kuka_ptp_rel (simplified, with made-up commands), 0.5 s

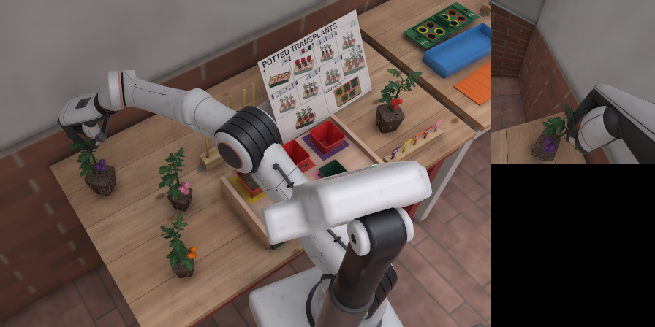R joints -27 48 66 24 36 -59, 744 445 1005, 5 6 -100, 60 80 8, 0, tips 22 52 176, 23 76 178, 9 62 96, -14 58 86, -30 57 78. Torso joints 595. Base. Camera -211 353 2119, 54 -22 -82, -37 -93 0

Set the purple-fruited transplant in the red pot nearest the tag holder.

PTP_REL {A1 0.01, A2 -0.39, A3 0.09, A4 -0.33, A5 0.29, A6 0.21}
SET_index({index_x 0.9, index_y -1.5, index_z -0.5})
SET_middle({middle_x 0.1, middle_y 1.5, middle_z -6.1})
SET_ring({ring_x -0.7, ring_y 2.4, ring_z -4.4})
SET_little({little_x -0.6, little_y 1.5, little_z -4.2})
